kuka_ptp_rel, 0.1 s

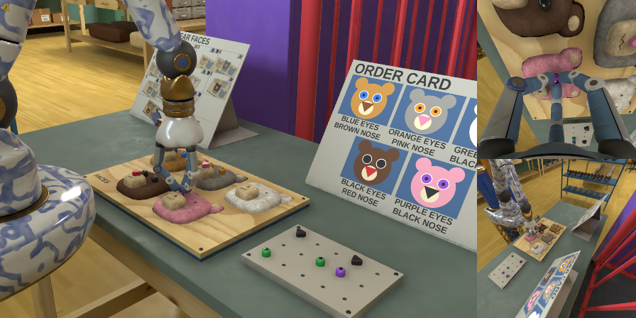R joints 2 21 -11 132 8 27 17, 385 -70 59, 0 0 -100, 80 -60 0, 10, tips 0 -13 146, 12 6 146, -11 7 146. Torso joints 580. Base. Camera -158 -793 488, 64 66 -38, 72 -69 0

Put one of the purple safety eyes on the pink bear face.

PTP_REL {A1 0.04, A2 0.17, A3 0.07, A4 0.06, A5 0.09, A6 -0.24, A7 -0.06}
GRIP(0.0)
SET_middle({middle_x -1.1, middle_y 0.0, middle_z 1.1})
